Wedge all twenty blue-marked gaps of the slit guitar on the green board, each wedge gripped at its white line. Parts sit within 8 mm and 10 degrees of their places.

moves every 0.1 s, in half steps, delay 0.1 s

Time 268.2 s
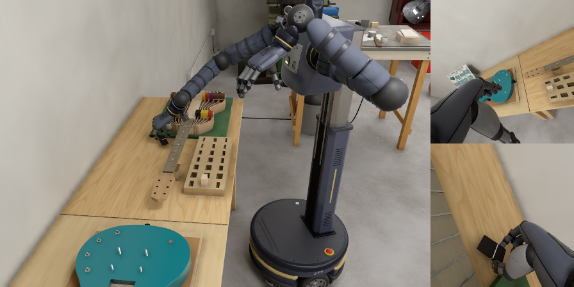C532 R428713618490597524408500461016t515525624i515568625m506544564r490543557l478542552e501643678 L527604496500600500597500522096t515512623i521394624m504394625r487393622l472396602e611600471

hold
R500512500
R500524500
R502524500
R502516500
R500512500
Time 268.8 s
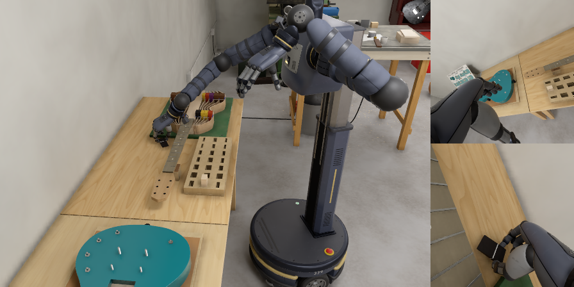C532 R428717618490596524408500461016t515525624i515568625m506544564r490543557l478542552e502644677 L527604496500600500597500522096t515512623i521394624m504394625r487393622l472396602e611600471

R500510502
hold
Rt501509498i501492499
R500506502t501510497i501490498m500501499r500500499l500500499
Rt501512497i501489498
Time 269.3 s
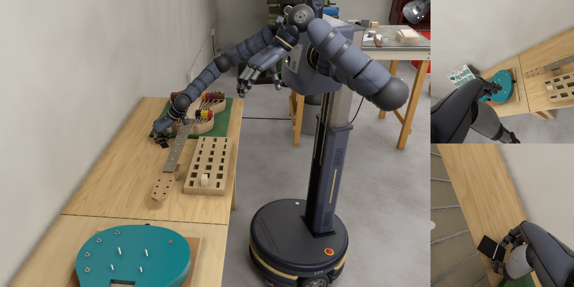C532 R428718618490596524408500461016t515525624i515568625m506544564r490543557l478542552e502645676 L527604496500600500597500522096t515512623i521394624m504394625r487393622l472396602e611600471

Rt501510498i501491498
R500504502t500503500i500497500m500499500
R500502502t500499500i500501500m500499501r500500501l500500501
R500500502t500498500i500503500
R500498502t500497500i500504500
R500490502496500498500t500496500i500505500
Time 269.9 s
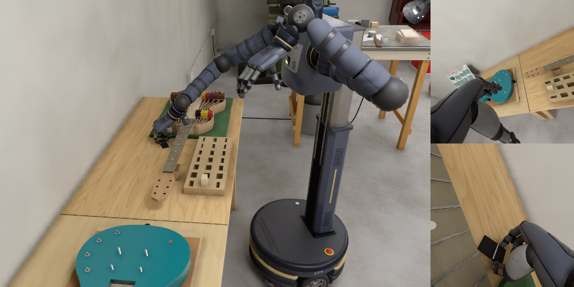C532 R428718618490597524408500461018t515524624i515569625m506544564r490542557l478542552e502645676 L527604496500600500597500522096t515512623i521394624m504394625r487393622l472396602e611600471

R500480502492500497500t500494500i500507500m500499504r500500502l501498503
R498478502483500494500i500505500m500500506l501499503
R498484502475500489500m500499507r500498506l501498505
R497488506470500487500m500500506l501499504
R497488506468500487500r500500503
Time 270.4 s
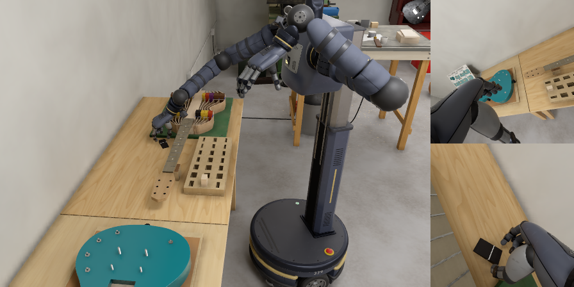C532 R428715618495599513408500461027t515518624i515577625m506544570r490542560l478540555e502643681 L527604496500600500597500522096t515512623i521394624m504394625r487393622l472396602e611600471

R499488506468500485500r500500502l500500502e503490528
R499488506468500485500m500500501r500500502
R497488506468500487500
R499490506468500487500
R497490506466500488500r500500501
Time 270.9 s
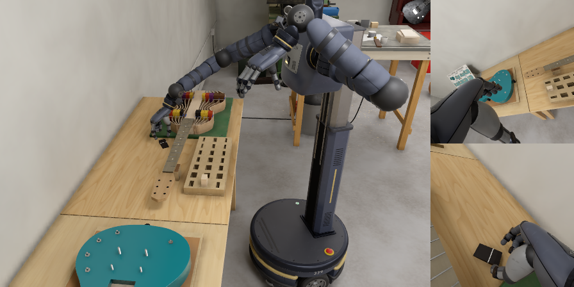C532 R428711618508598481408500461028t515517624i515577625m506543574r490541565l478539559e504642688 L527604496500600500597500522096t515512623i521394624m504394625r487393622l472396602e611600471

R497492508466500488500
R495494513468502485500
R495496513470500487500
R499498506481500492500
R500500502
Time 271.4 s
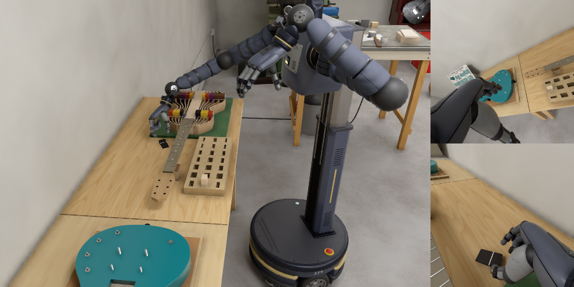C532 R427709620519587455408500461028t515517624i515577625m506543574r490541566l478539559e507646689 L527604496500600500597500522096t515512623i521394624m504394625r487393622l472396602e611600471

hold
hold
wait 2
R502514498500496500500
R502530498500494500500
R502538498
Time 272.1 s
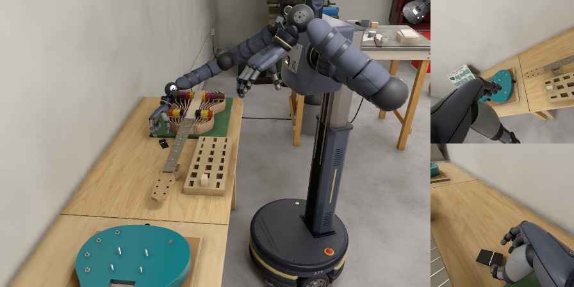C532 R427710620520587454408500460028t515517624i515577625m506543574r490541566l478539559e507647688 L527604496500600500597500522096t515512623i521394624m504394625r487393622l472396602e611600471

R500536500
R500530500
R502520500
R500510502
hold
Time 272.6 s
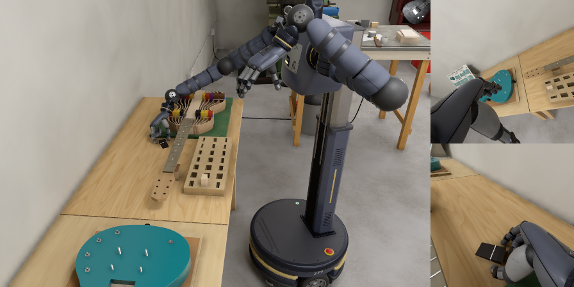C532 R428718619521587454409500459028t515517624i515577625m506543574r490541566l478539559e507651682 L527604496500600500597500522096t515512623i521394624m504394625r487393622l472396602e611600471

hold
Rt499504500i500495500
Rt499512500i500488500
Ri500487500
Rt500512500i501488500
Rt500500499i501497499
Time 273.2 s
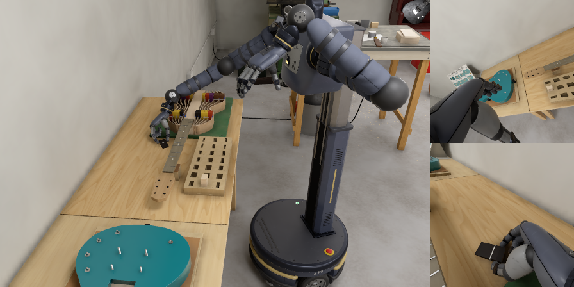C532 R427718619521587454409500459017t515524625i515569626m506543574r490541566l478539559e507651682 L527604496500600500597500522096t515512623i521394624m504394625r487393622l472396602e611600471

Rt500506498i501491497m500500499r500500499l501500499
R500500500t501512496i502486495m500500497r500500497l501500497
R500470500t500516496i502483495
R502436500t500514497i501487497m500500497r500500497e495470545
R500418500t500509498i501492498m500500497r500500497l501501498e494458551
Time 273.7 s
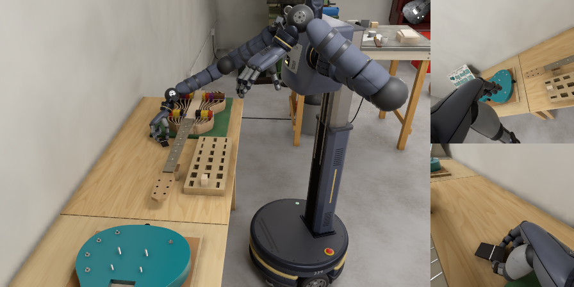C532 R427714619521587455409500459015t515525624i515566625m507543571r490540563l479539557e507650683 L527605496500600500597500522096t515512623i521394624m504394625r487393622l472396602e611600471

R502420502500498502500t501510498i501491498m500500497l501501498
R502434500507492509500t501512497i502489497m500500497r500500497l500501498
R504450500514486519500t501514497i502487497m500500497l500500498
R506462501519484524500t501512497i502489497m500500497r500501497l500500498
R509466507519482526500t501507499i501493499m500500497l500501498
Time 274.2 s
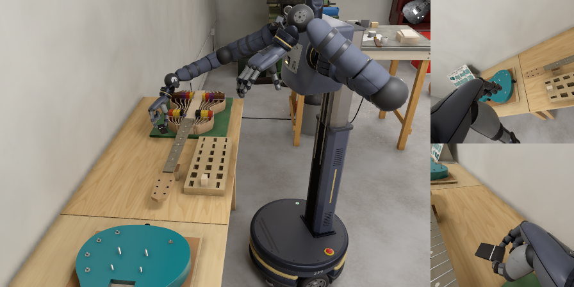C532 R428697620515591462412495452015t515525624i515567625m507543567r490540559l479540554e506641694 L527604496500600500597500522096t515512623i521394624m504394625r487393622l472396602e611600471

R513470513519480526500m500501498r500501498
R516474518519482526500r500501499
R519478522519482526500
R521482522519482526500
R521484524519482526500
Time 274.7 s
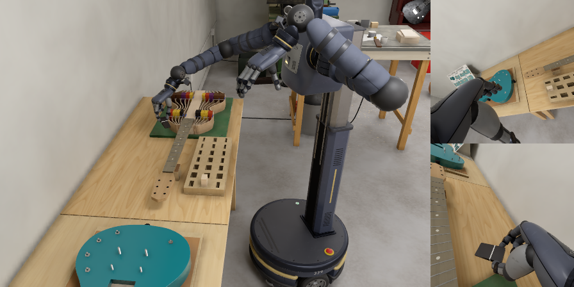C532 R430691624498598479423485438016t515525624i515567626m507544564r490542557l478541552e508636703 L527604496500600500597500522096t515512623i521394624m504394625r487393622l472396602e611600471

R523488524519482524500
R523492526519482524500
R521492526519482526500
R521492528519482526500
R523494528519482526500
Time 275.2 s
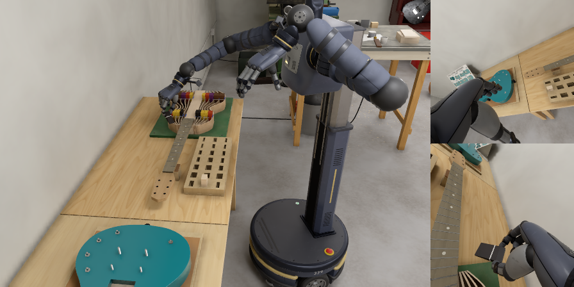C532 R435688631476597494439480424016t516525624i515567626m507544564r490542557l478541552e513632712 L527604496500600500597500522096t515512623i521394624m504394625r487393622l472396602e611600471

R523494528519482526500
R523496528519482526500
R521496528519482526500
R521496528521482524500
R521494528521482524500
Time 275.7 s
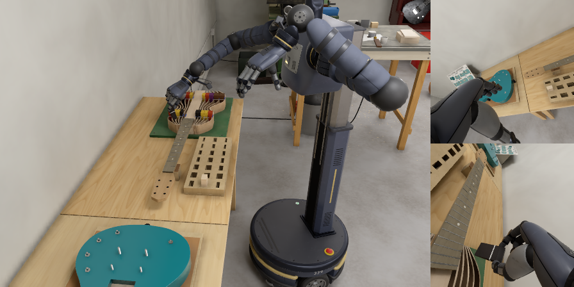C532 R441686640451587506459483410016t516525624i515567626m507544564r490542557l478541552e520630720 L527604496500600500597500522096t515512623i521394624m504394625r487393622l472396602e611600471

R523496528519482526500
R523498530519482526500
R521496530519484526500
R519496530519484526500
R521496530519482526500
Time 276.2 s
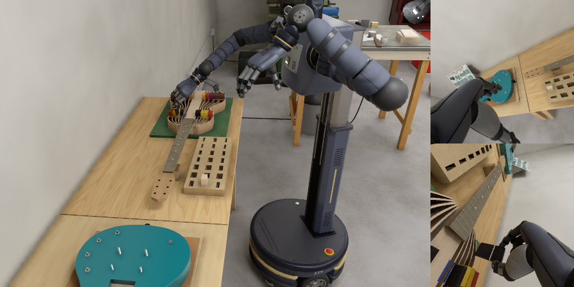C532 R445684647432573510476491403016t516525624i515567626m507544564r490542557l478541552e528628728 L527604496500600500597500522096t515512623i521394624m504394625r487393622l472396602e611600471

R524496538516486520500
R529494545512490515500
R532504549505494508500
R529512545
R517510528500500500500
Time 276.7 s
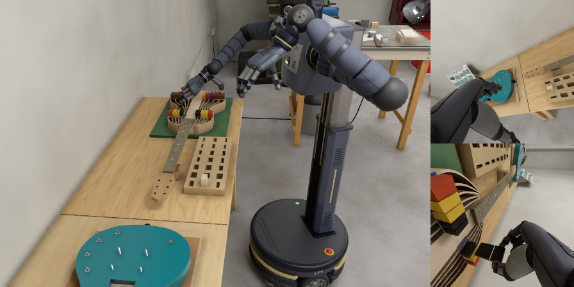C532 R453683659420559510488500401016t516525624i515567626m507544564r490542557l478541552e538623735 L527604496500600500597500522096t515512623i521394624m504394625r487393622l472396602e611600471

R505504511
hold
hold
R504498498
R508496497500498498500
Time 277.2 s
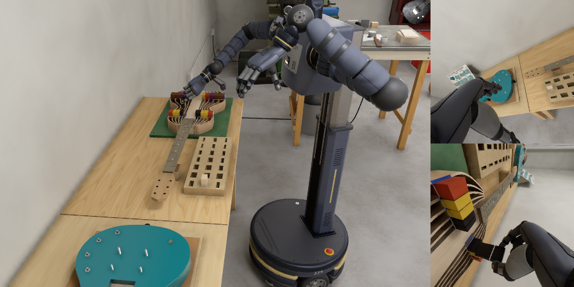C532 R454684661420559510488500401016t516525624i515567626m507544564r490542557l478541552e541622737 L527604496500600500597500522096t515512623i521394624m504394625r487393622l472396602e611600471

R508498497
hold
hold
hold
R498500502497490506500
R498500504493480511500
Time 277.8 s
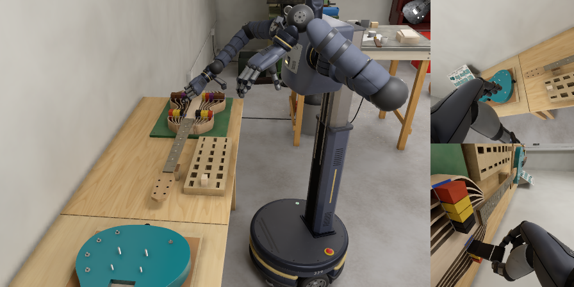C532 R455684661420560509489500401016t516525624i515567626m507544564r490542557l478541552e541621737 L527604496500600500597500522096t515512623i521394624m504394625r487393622l472396602e611600471

R498504504493476513500i500492498
R498504504495478513500t501507499
R498504504497486506500i501493498
hold
R498498500500500502500
